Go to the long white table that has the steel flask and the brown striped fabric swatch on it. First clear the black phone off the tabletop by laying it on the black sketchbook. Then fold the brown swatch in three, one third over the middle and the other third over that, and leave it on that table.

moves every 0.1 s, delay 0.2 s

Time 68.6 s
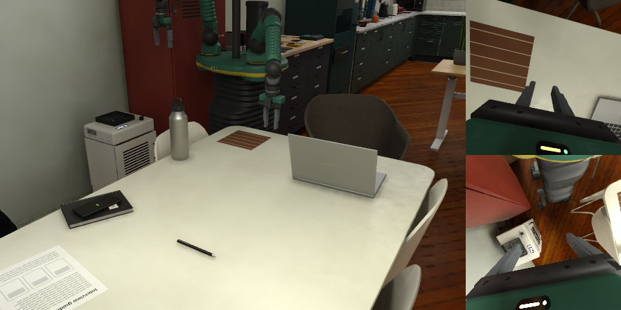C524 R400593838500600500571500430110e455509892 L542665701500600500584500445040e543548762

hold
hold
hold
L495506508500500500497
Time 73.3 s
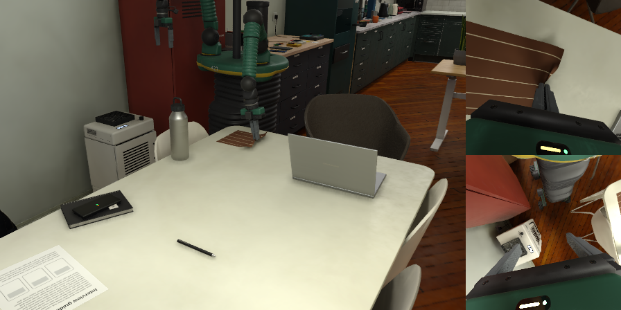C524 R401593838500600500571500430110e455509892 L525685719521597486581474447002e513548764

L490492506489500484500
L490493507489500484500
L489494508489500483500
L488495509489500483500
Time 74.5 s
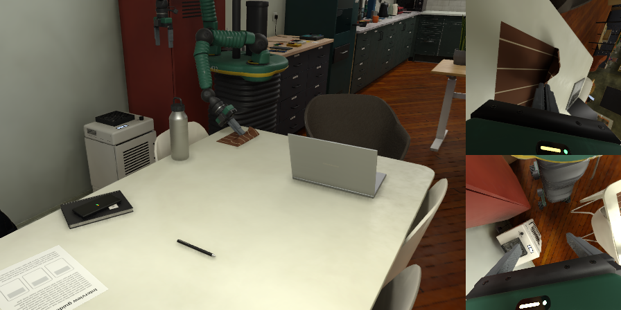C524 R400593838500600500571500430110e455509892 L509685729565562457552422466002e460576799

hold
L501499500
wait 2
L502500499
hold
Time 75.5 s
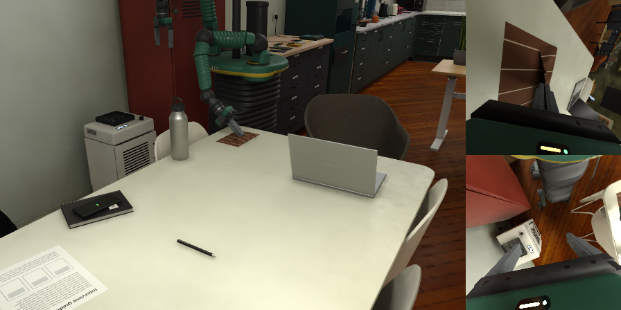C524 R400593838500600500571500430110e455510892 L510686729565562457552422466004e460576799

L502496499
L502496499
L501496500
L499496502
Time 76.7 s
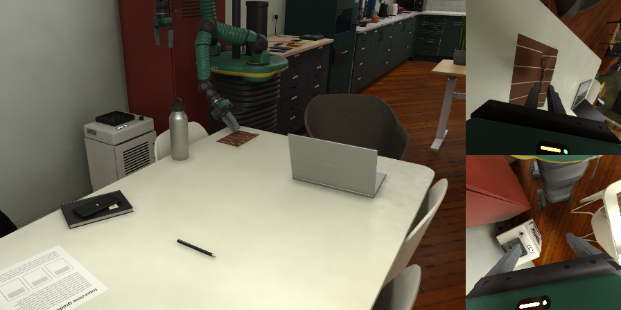C524 R400593838500600500571500430110e455510892 L501680734553577464564436458022e466560796

L495499504511500516500
L494499505511500516505
L494499505511500516500
L495499505511499516500
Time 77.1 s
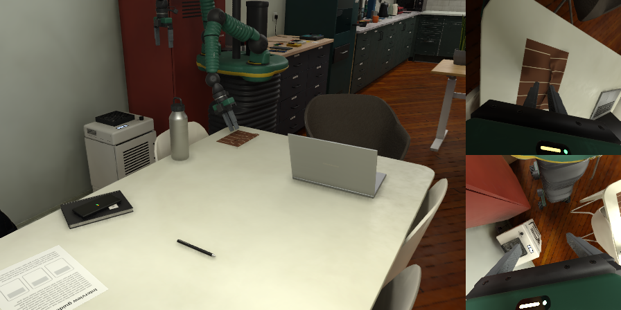C524 R400593838500600500571500430110e455510892 L499680736536590476575457450027e481547785

L495500505511499516500
L494500505511500516505
L493500505511500516500
L493502506510500514500
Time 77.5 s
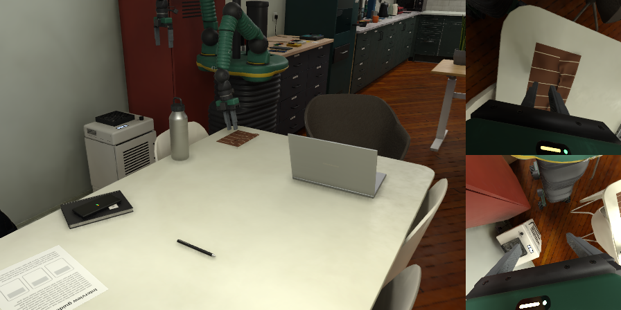C524 R400593838500600500571500430110e455510892 L496680738511599493583487445032e502541773

L492508507506500509500
L491513507
L493510505
hold
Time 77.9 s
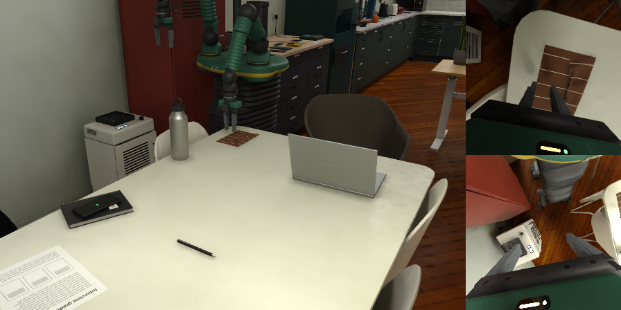C524 R401593838500600500571500430110e455510892 L493684740500600500583500445032e513544766

hold
hold
hold
hold
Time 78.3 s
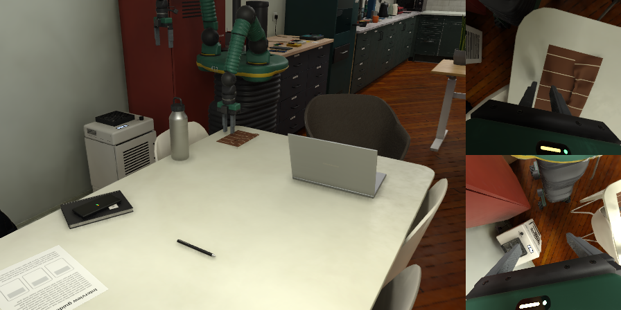C524 R401593838500600500571500430110e455510892 L492685740500600500583500445032e512545766

hold
hold
L500498502
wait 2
L500498501
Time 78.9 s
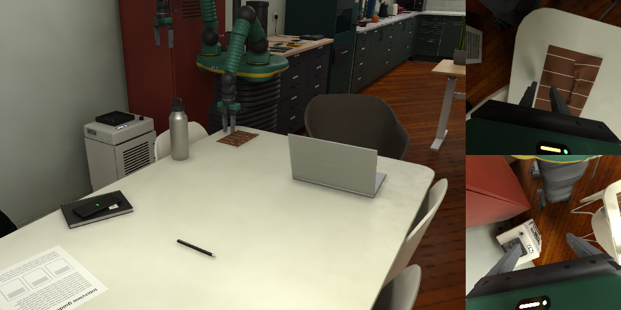C524 R401593838500600500571500430110e455510892 L492685741500600500583500445032e512545766

hold
L500498501
L500502501
L499509501
L499512501
L500510501
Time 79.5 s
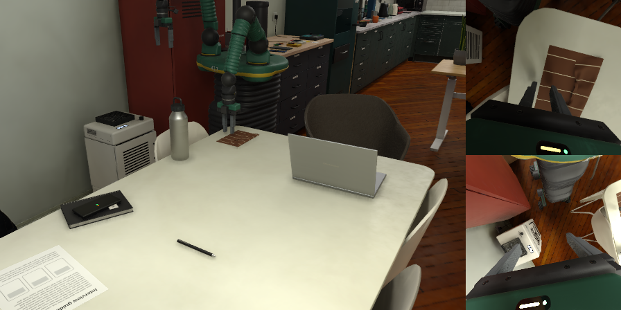C524 R401593838500600500571500430110e455510892 L492687741500600500583500445032e511547765

L501505500500500500495
L502501500
L503501499500500501493
L503501498
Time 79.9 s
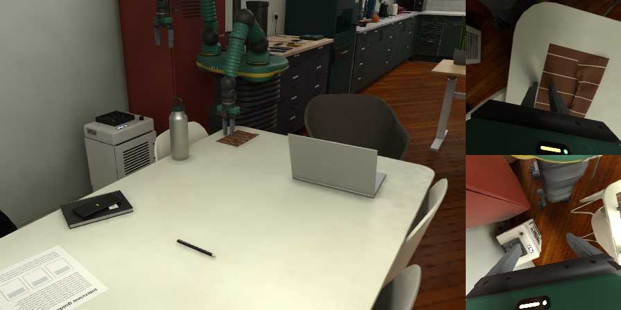C524 R401593838500600500571500430110e455510892 L492689740500600500583500445021e511549764

L503501499500500500493
L504501498
L504501498500500500494
L505501498
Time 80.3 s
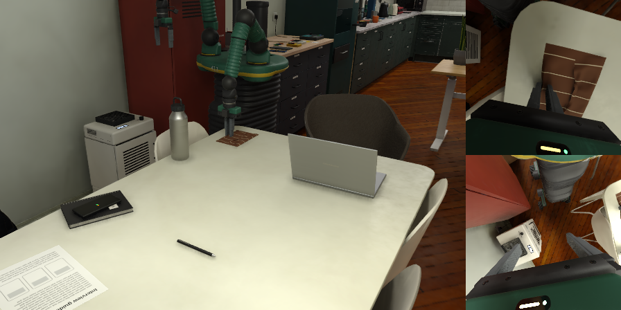C524 R401593838500600500571500430110e455510892 L493689740500600500583500445013e512549764

L504501499500500501495
L505501498
L504501499500500500500
hold
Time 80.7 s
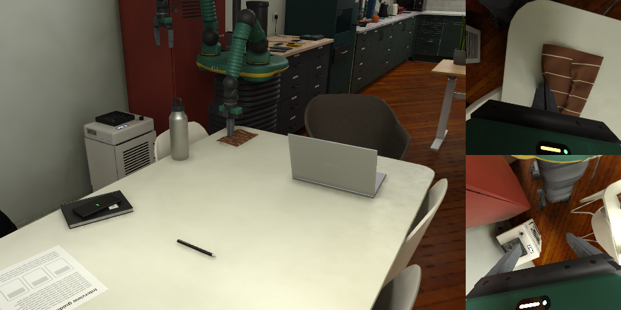C524 R400593838500600500571500430110e455510892 L494689739500600500583500445002e513549763

L502501500
hold
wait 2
L503494500504500505500
L504488500508500511500
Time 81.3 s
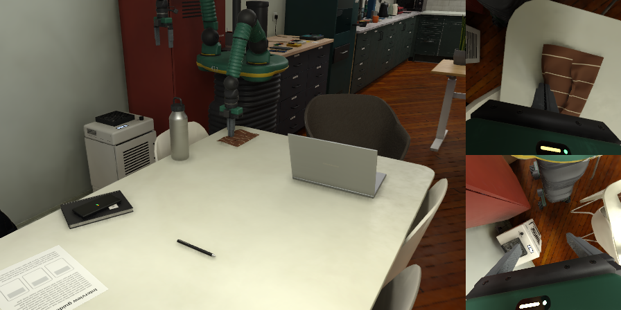C524 R400593838500600500571500430110e455510892 L495689738500600500583500445002e514549763

L505486498510500515500
L507487497511500516500
L507489496511500517500
L507491496511500517500
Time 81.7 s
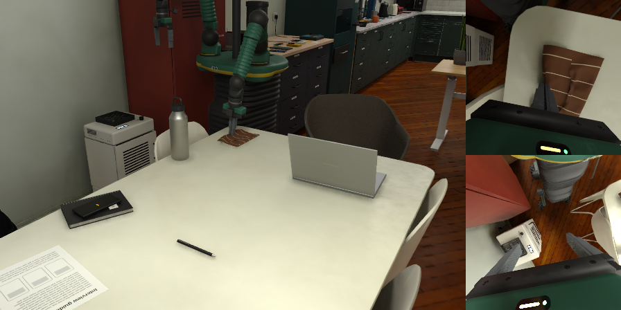C524 R401593838500600500571500430110e455510892 L496686738485598511582518446002e538552759

L508492495510500517500
L509492494510500517500
L511494494510500517500
L512495494511499516500
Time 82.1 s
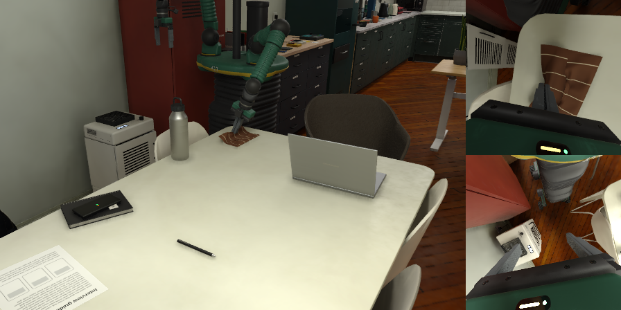C524 R401593838500600500571500430110e455510892 L500682735460587527573549451002e560565759

L512497493511500515500
L514499491510500515500
L516502490508500513500
L518505490506500510500
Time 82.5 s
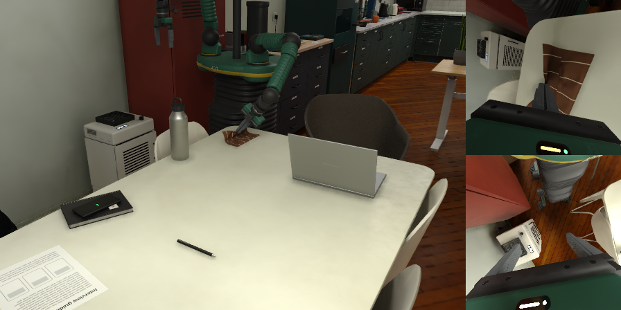C524 R401593838500600500571500430110e455510892 L505681732443573538561569460002e568582760

L516508492503500505500
L512509493
L506506497
hold
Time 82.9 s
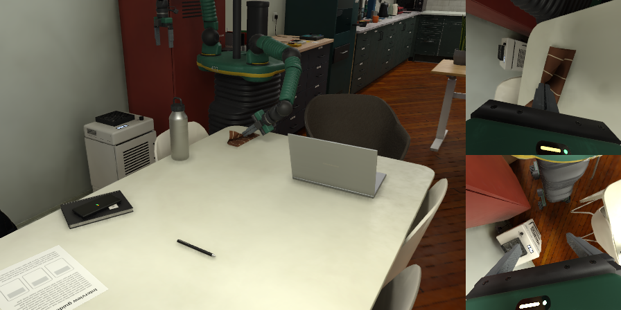C524 R401593838500600500571500430110e455510892 L513685727434562543551578465002e567595760

hold
hold
hold
L500498501
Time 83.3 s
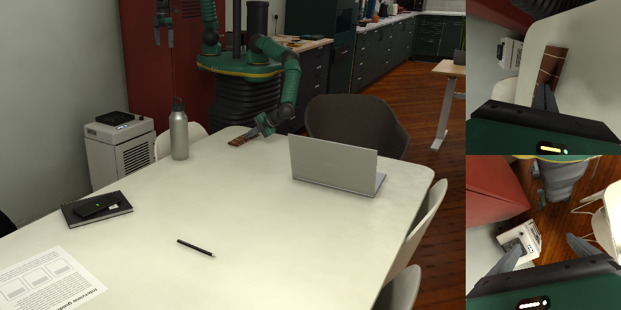C524 R401593838500600500571500430110e455510892 L513685726435563543552578465002e567596760

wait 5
L500497501500500500514
L499496502
L498496503
L498495503
L499496501
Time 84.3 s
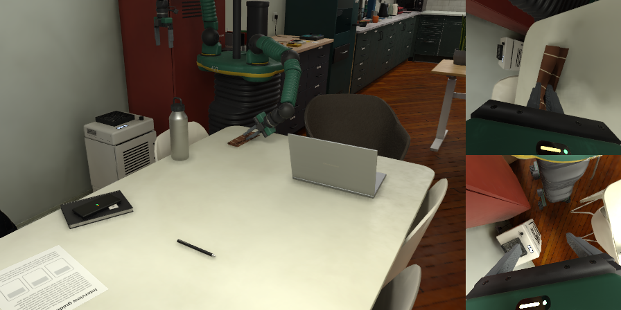C524 R401593838500600500571500430110e455510892 L513685726435563543552578465016e567595760

L502496499
L508492496
L513488493500500500503
L513485492499500498500
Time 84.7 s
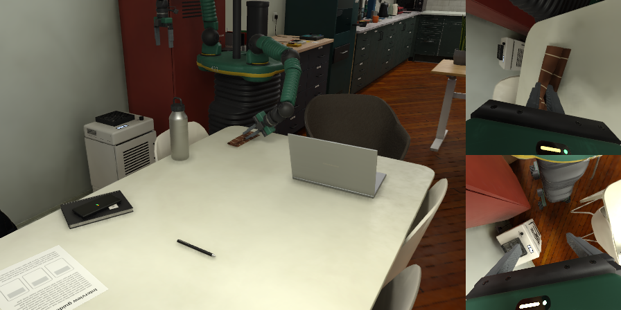C524 R401593838500600500571500430110e455510892 L513684726435562543552578465016e567594760

L510484493497500496509
L506485495494500492500e507475501
L503487497492500488510
L501487498491500486500
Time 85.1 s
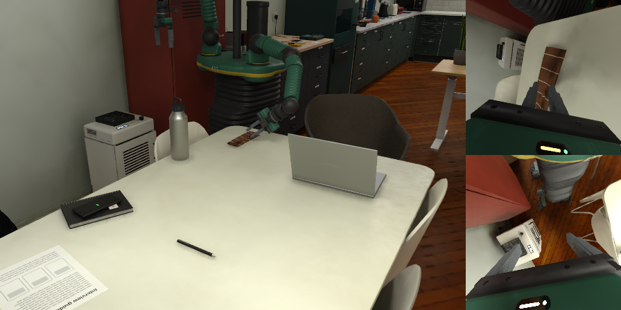C524 R401593838500600500571500430110e455509892 L518677722439568540557573462028e569588760

L499486500490500485509
L498485500490500485500
L498485500490500486509
L498485499490500486500
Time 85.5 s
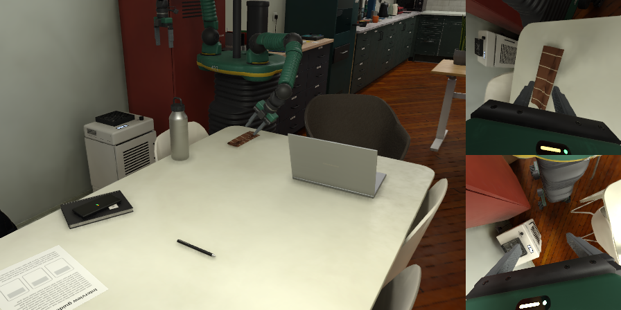C524 R401593838500600500571500430110e455509892 L518673721453583530569556454047e568568762

L499485499491500486509
L499485499491500486500
L499485499490500485509
L499484499490500485500
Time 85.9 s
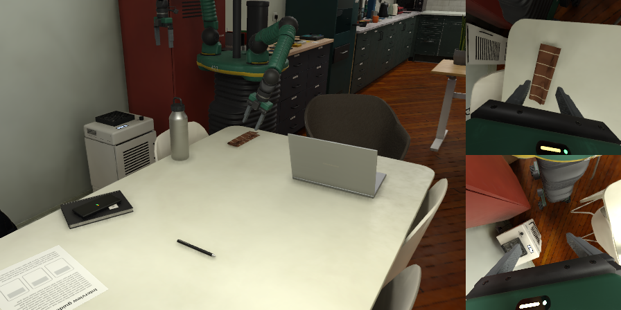C524 R401593838500600500571500430110e455509892 L518667720475595516580530447065e559551765

L498484499491500486506
L498486499492500488500
L499488499494500490500
hold
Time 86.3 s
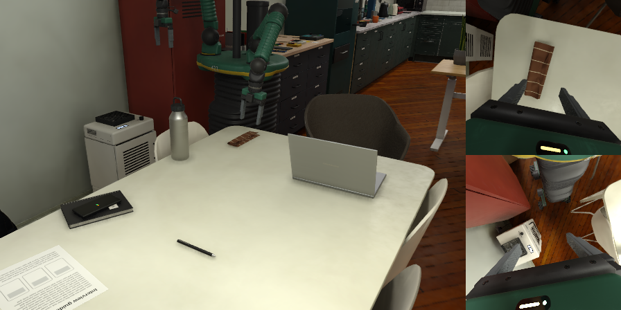C524 R401593838500600500571500430110e455509892 L517661719495600503583506445080e546539769

L501497501499500498500
hold
hold
hold
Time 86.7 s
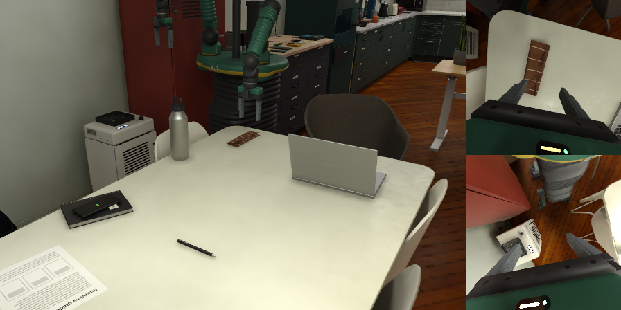C524 R401593838500600500571500430110e455509892 L517660719500600500584500445080e542537770

hold
hold
L500498502
hold
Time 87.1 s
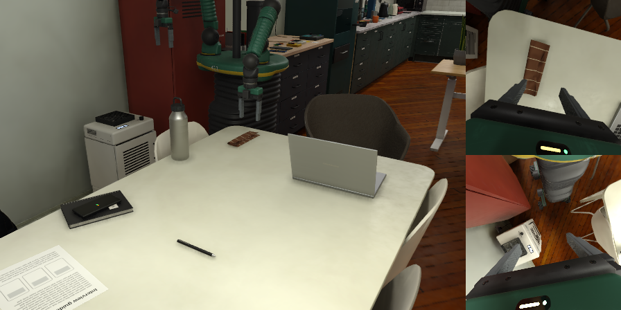C524 R401593838500600500571500430110e455509892 L517660719500600500584500445080e542537770

hold
hold
hold
hold
